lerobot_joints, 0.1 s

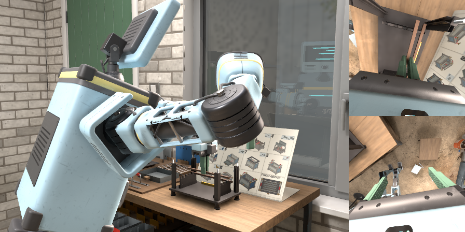R joints 147 75 -94 128 -64 107 -124, 330 -340 305, 1 0 -100, 0 -100 0, 110. L joints 114 22 -98 96 91 -83 4, 487 67 102, 1 1 -100, 94 34 1, 6. Torso joints 447. Base. Camera -263 -1110 482, 46 88 -11, 89 -46 0
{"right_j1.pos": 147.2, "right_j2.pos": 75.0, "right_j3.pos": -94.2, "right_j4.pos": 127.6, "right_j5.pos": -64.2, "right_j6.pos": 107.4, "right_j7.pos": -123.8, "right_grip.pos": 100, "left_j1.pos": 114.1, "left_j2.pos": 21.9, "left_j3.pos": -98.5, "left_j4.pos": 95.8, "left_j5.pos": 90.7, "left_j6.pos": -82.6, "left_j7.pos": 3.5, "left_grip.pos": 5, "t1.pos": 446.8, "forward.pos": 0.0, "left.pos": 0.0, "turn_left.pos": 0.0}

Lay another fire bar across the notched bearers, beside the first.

{"right_j1.pos": 147.2, "right_j2.pos": 75.0, "right_j3.pos": -94.2, "right_j4.pos": 127.6, "right_j5.pos": -64.2, "right_j6.pos": 107.4, "right_j7.pos": -123.8, "right_grip.pos": 100, "left_j1.pos": 113.7, "left_j2.pos": 22.1, "left_j3.pos": -98.4, "left_j4.pos": 95.8, "left_j5.pos": 90.6, "left_j6.pos": -82.1, "left_j7.pos": 3.4, "left_grip.pos": 0, "t1.pos": 446.8, "forward.pos": -0.2, "left.pos": 0.0, "turn_left.pos": 0.0}
